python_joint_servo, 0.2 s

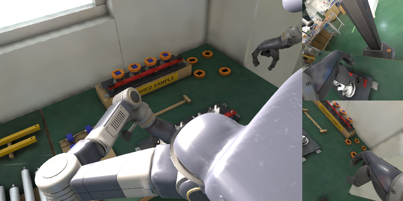R joints 96 71 -77 106 81 -71 -9, 423 -402 152, -1 1 -100, 97 24 0, 40, tips 14 19 124, 23 74 126, 7 74 126, -10 40 66, -21 39 60. L joints 50 76 -99 96 113 -83 -93, 347 139 61, 0 -1 -100, 73 69 0, 30, tips 8 -26 123, 24 -71 125, 6 -71 125, -10 -40 66, -22 -39 59. Torso joints 598. Base. Camera -83 385 760, 66 -33 -68, -51 -86 -8
right.servo_j([1.672, 1.248, -1.341, 1.843, 1.411, -1.233, -0.149])
right.gripper.move(0.040)
right.move_thumb(0.014, 0.019, 0.124)
right.move_index(0.023, 0.074, 0.126)
right.move_middle(0.007, 0.074, 0.126)
right.move_ring(-0.010, 0.040, 0.066)
right.move_little(-0.021, 0.039, 0.060)
left.servo_j([0.871, 1.331, -1.723, 1.683, 1.966, -1.448, -1.621])
left.gripper.move(0.030)
left.move_thumb(0.008, -0.026, 0.123)
left.move_index(0.024, -0.071, 0.125)
left.move_middle(0.006, -0.071, 0.125)
left.move_ring(-0.010, -0.040, 0.066)
left.move_little(-0.022, -0.039, 0.059)
torso.move(0.598)
base.move(0.000, 0.000, 0.000)

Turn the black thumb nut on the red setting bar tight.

right.servo_j([1.667, 1.249, -1.342, 1.841, 1.409, -1.232, -0.146])
right.gripper.move(0.039)
right.move_middle(0.007, 0.075, 0.125)
right.move_little(-0.022, 0.040, 0.059)
left.servo_j([0.920, 1.331, -1.726, 1.684, 1.963, -1.474, -1.651])
left.gripper.move(0.029)
left.move_thumb(0.020, -0.027, 0.124)
left.move_index(0.024, -0.070, 0.125)
left.move_little(-0.021, -0.039, 0.059)
